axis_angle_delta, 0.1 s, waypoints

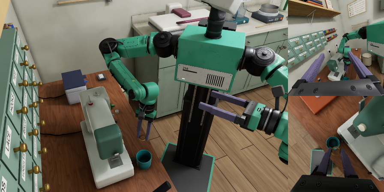R 341 -192 172, 28 -1 -96, 0 -100 1, 31. L 416 52 529, -24 -97 -7, -95 25 -17, 80. Camera 919 54 928, -71 -30 -64, -38 92 0

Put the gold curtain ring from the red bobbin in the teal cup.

right position: 0.9 1.5 -5.0; rotation: 0.13 0.12 0.98 3.6; gripper: 2.5
left position: 0.0 0.0 0.0; rotation: -0.74 -0.56 -0.39 0.1
